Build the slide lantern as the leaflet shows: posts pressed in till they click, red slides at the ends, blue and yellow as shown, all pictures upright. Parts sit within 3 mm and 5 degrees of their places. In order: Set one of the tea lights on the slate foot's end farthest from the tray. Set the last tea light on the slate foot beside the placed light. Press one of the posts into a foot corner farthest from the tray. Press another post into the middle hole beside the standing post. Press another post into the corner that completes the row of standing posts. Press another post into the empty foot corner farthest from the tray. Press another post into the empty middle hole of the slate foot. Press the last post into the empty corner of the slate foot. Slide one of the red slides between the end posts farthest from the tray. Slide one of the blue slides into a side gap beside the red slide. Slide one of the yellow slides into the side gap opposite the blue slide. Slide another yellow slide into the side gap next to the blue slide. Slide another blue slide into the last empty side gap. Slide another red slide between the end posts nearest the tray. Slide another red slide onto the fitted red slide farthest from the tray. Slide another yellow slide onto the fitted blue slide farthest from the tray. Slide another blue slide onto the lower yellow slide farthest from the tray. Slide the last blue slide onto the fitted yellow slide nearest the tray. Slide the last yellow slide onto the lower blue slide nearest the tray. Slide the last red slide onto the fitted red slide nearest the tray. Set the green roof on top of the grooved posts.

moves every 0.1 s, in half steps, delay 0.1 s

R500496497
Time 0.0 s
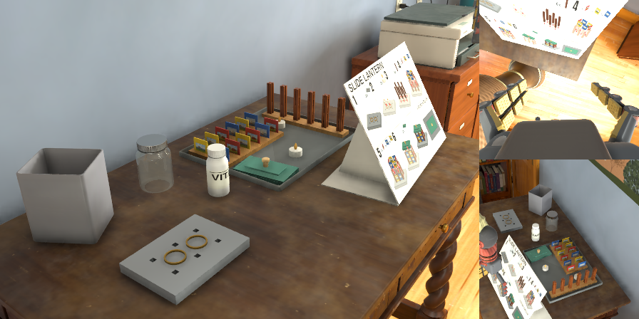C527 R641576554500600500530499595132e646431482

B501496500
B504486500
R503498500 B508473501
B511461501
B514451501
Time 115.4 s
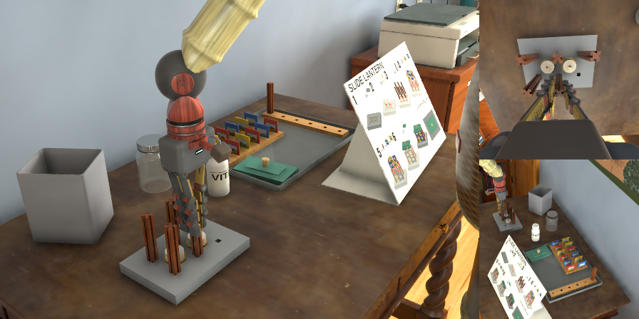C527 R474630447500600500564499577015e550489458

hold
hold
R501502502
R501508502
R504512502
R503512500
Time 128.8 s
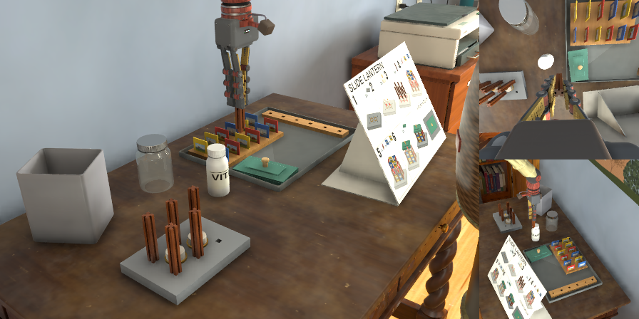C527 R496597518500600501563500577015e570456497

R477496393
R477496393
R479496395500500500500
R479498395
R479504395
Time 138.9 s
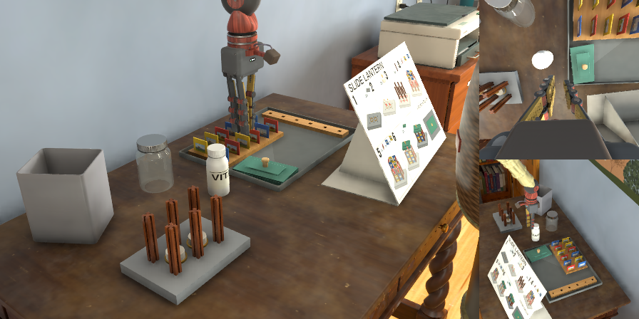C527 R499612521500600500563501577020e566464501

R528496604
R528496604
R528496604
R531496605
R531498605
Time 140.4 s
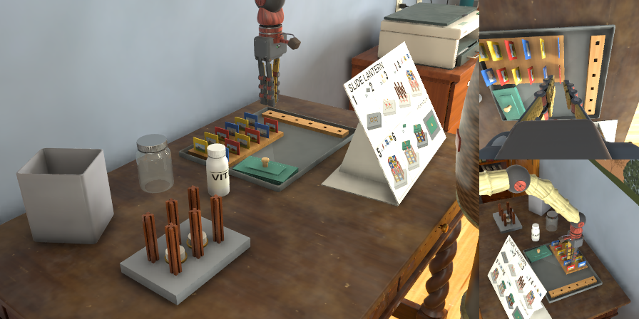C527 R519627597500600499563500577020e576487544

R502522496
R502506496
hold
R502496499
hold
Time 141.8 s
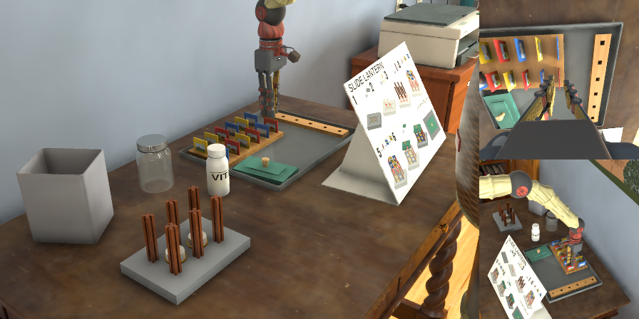C527 R519634597500600500563500577020e575492545

R502504499
R500514500
R499524498
R500526497
R500518497
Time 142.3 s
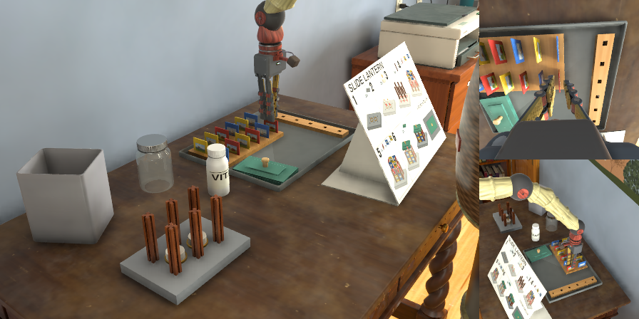C527 R519638597500600500563500577020e574495545

R502508499
hold
hold
R502496496500500500480
hold
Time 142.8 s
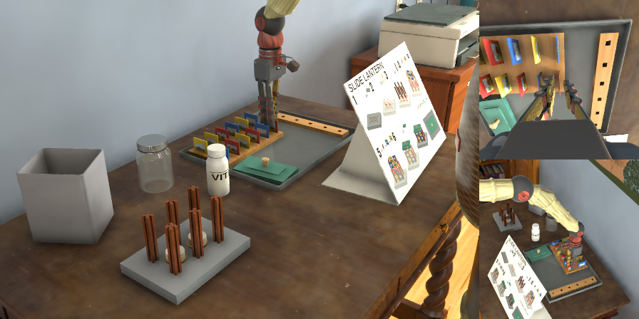C527 R519641597500600500563500577020e574498546

hold
hold
hold
hold
hold
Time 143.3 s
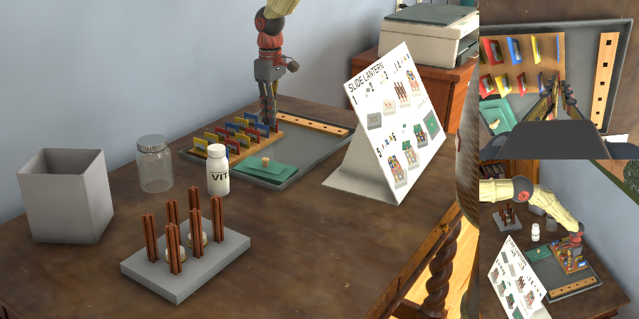C527 R519641597500600500563500577003e574498546

R502496499
hold
hold
hold
hold
R502478496
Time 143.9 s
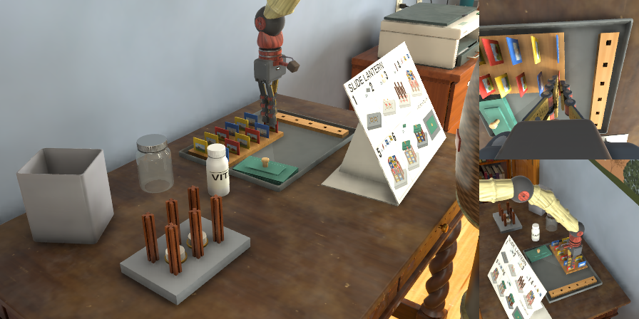C527 R519641597500600500563500577002e574498546

R500456497
R502424499
R502402496
R499388493
R494388484
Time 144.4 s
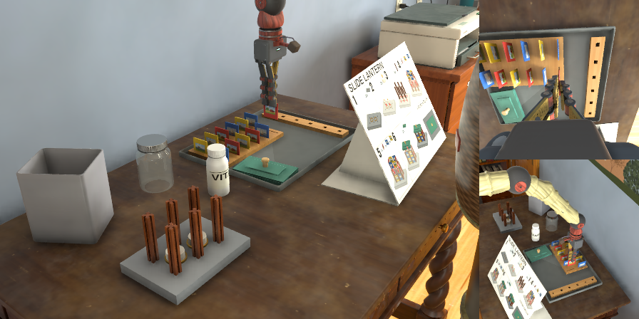C527 R519624597500600501563500577002e576487543

R486394465
R479406444
R471428422497500497500
R465452406
R462474396497500497500
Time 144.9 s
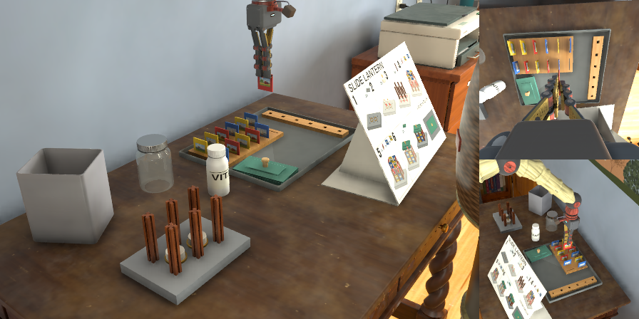C527 R513601584501600500563500577002e578468533

R460488395
R460494395496500498500
R460496395
R462496393
R462496393499500498500
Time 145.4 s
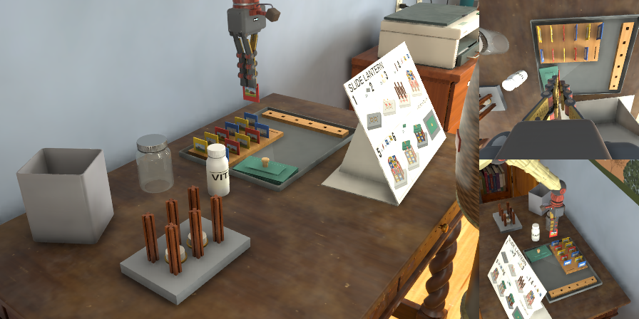C527 R502600556503600498563500577002e572463519

R460496395
R460498395496500498500
R460498395496500498500
R460496397
R460496397497500500500
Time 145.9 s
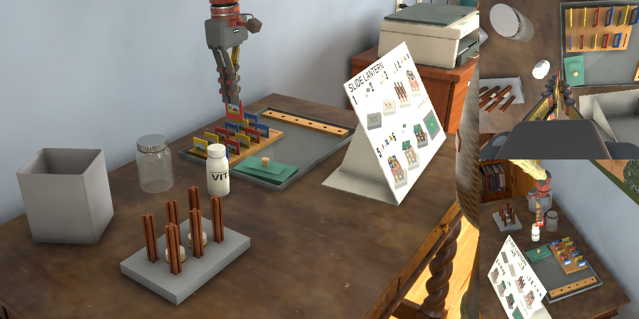C527 R491600527505600497563499577002e566463505

R462496396497500500500
R463496398
R463498398499500498500
R461496399496500498500
R461498399
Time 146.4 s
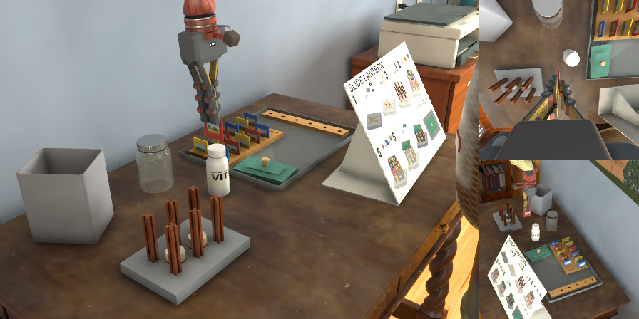C527 R480600499506600497563499577002e560466490

R461496399497500500500
R463496398497498500500
R463496398497498500500
R461496399497500500500
R461498399
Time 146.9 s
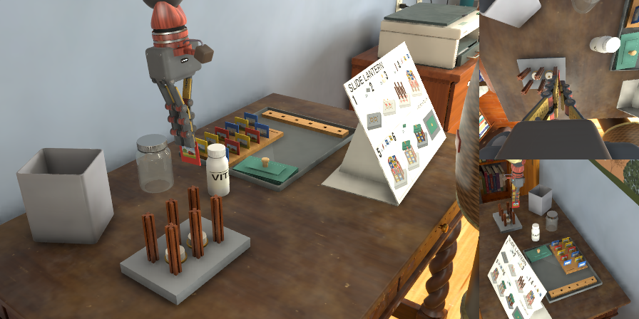C527 R469600471508600495563499578002e554472476

R461496399496500498500
R463500398
R464506405497500500500
R474524430
R487538456
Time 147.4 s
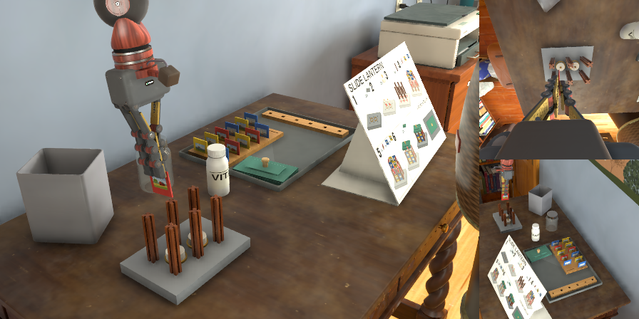C527 R458601444509599493563499578002e547484462

R497536481
R500520497498500501500
R503506503
hold
hold
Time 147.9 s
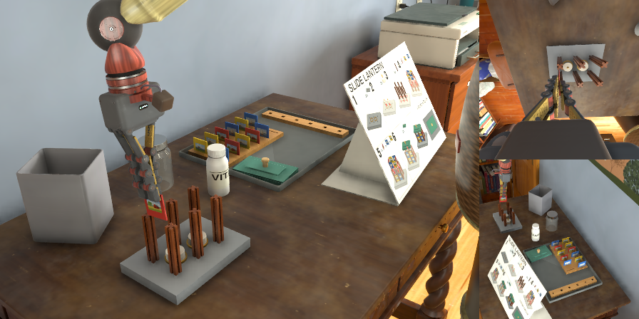C527 R457608440509599493563500578002e545493459

hold
hold
R505496503
R505496506
hold
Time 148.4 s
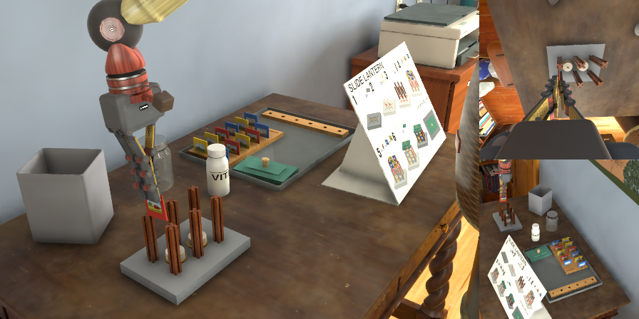C527 R457609440509599493563500578002e545493459

hold
R504496502
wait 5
R504500502
R507506502
R505506503
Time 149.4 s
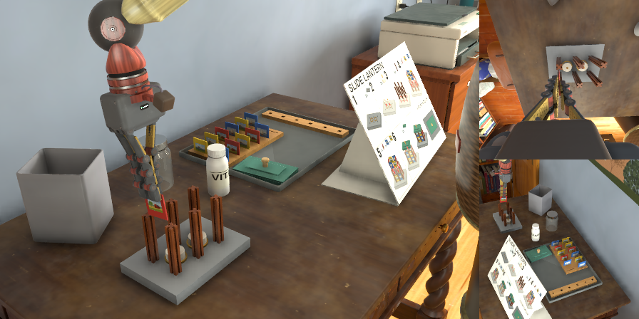C527 R457609441509599493563500578002e545493459

R501502504
R501498502504500505500
R507500499508500509500
R510498497512500514500
R510500497510500512500
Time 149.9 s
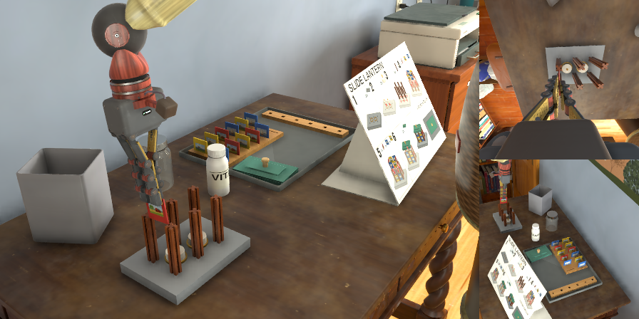C527 R457611441506600495563500578002e546492458

R509504498506500508500
R507510499
hold
hold
hold
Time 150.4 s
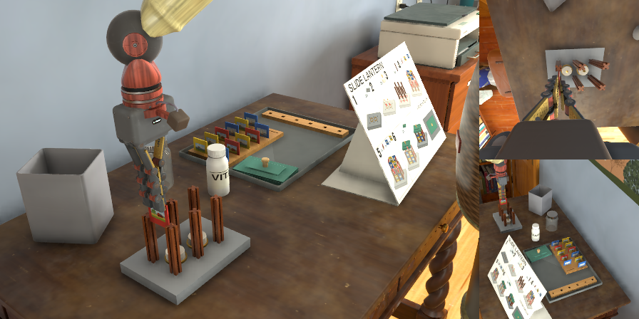C527 R459613440500600500563499578002e548489456

hold
R504496502
R504498502
R504510502
R504524502
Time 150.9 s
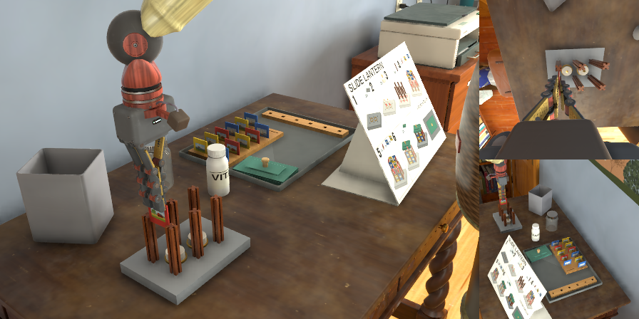C527 R459613440500600500563500578002e548489456

R504532502
R504528502
R504512502
R504500502
hold
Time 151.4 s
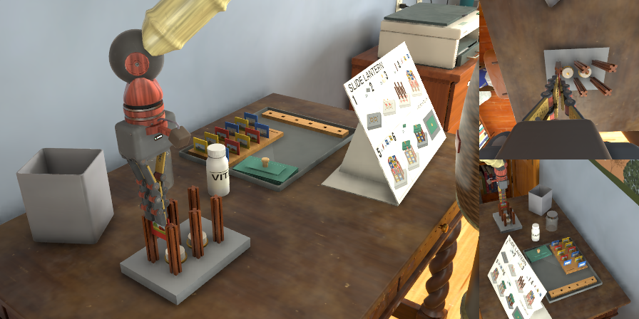C527 R459620440501600500563499578002e546494456

hold
R504496502500500500514
hold
hold
hold
hold
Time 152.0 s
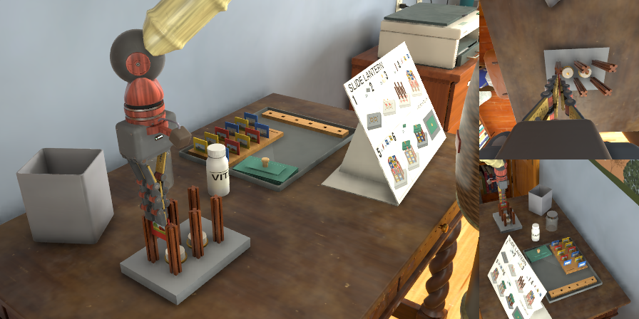C527 R459620440500600500563500578005e547493456

hold
hold
hold
hold
hold
R504478505
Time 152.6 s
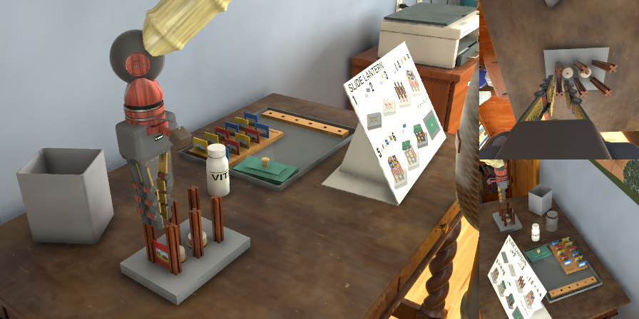C527 R459620440500600500563499578020e546494456

R506464513
R515458545
R525468579
R530478600
R531490608
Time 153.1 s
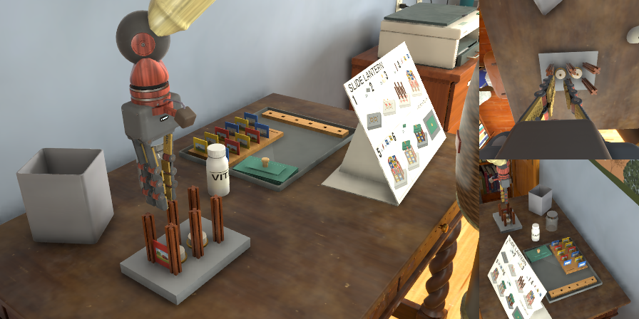C527 R461614449500600500563500578020e549485461

R532496609500500500500
R534496608
R534496608
R532496609
R532496609
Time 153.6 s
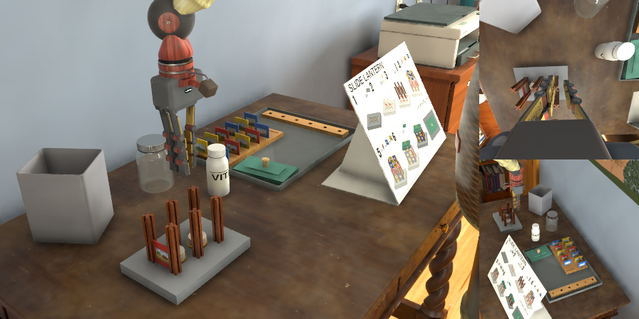C527 R469613478500600500563500578020e552478476

R531494608
R534496608
R532496609
R534498608
R531496608
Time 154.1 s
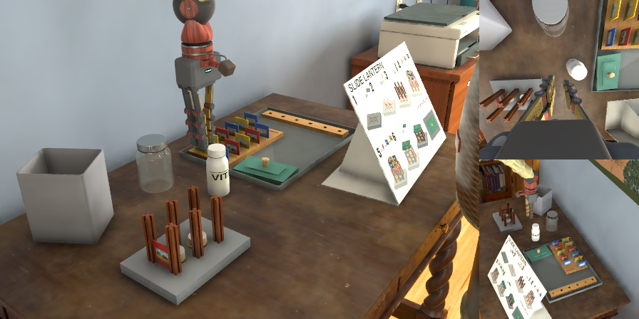C527 R477613507500600500563500578020e556475492

R531494608
R531494608
R534496608
R534498608
R532496609
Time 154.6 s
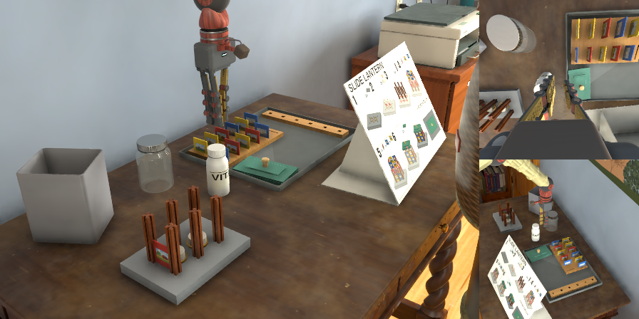C527 R484613536500600500563500578020e560475508

R531496608
R531496608501502502500
R533498606
R533498606
R531496608
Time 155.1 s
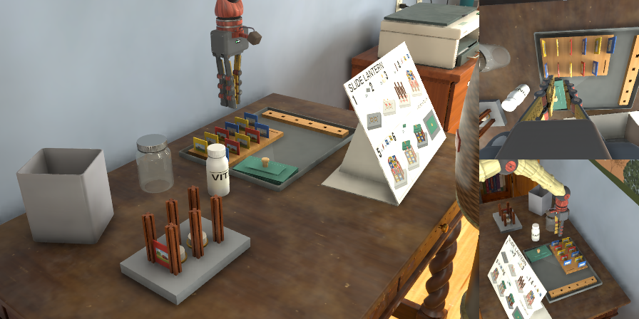C527 R492613565500600500564501577020e565478524

R531496608
R531498605
R531510602
R529524599
R526552583
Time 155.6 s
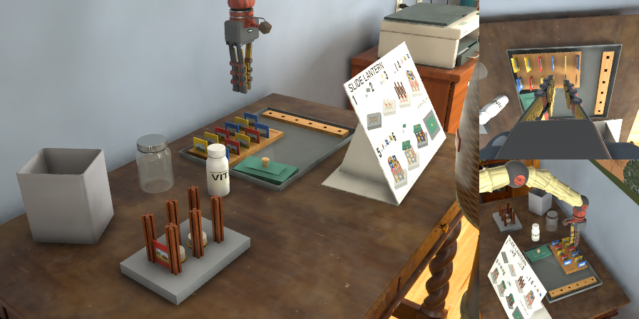C527 R500614594500600500563500577020e570487539

R519570563
R513576537
R506564516
R503544500
R502522496
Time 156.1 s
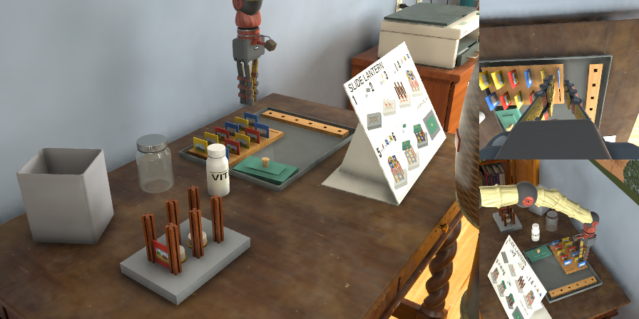C527 R504631610500600499564500577020e571507548

R502506496
hold
hold
hold
hold
hold
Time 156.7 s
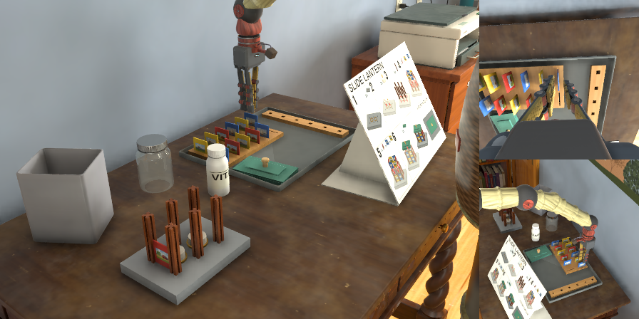C527 R504635610500600500564500577020e570509549

hold
hold
R502494493
hold
R500494494
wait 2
R503498497
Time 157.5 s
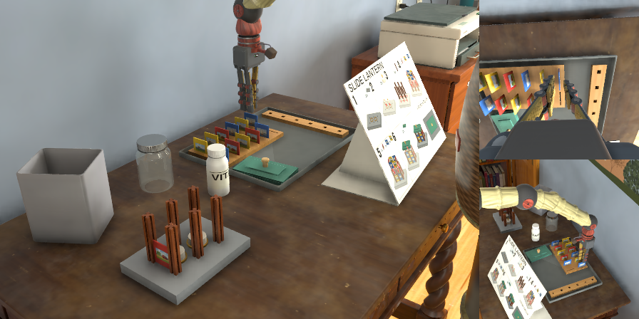C527 R504634609500600500564500577020e570509548

R502512499
R502524499
R503528497
R503520497
hold
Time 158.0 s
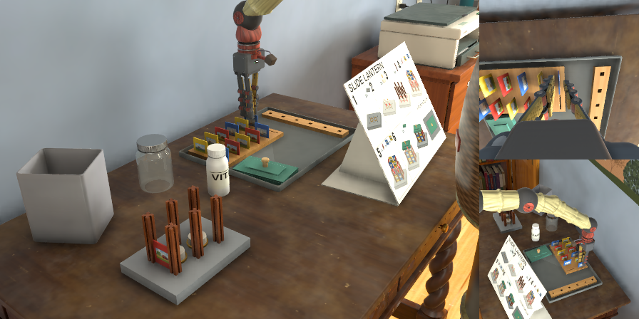C527 R504640610500600500564500577020e570513549

hold
R502494496500500500480
hold
hold
R503496497
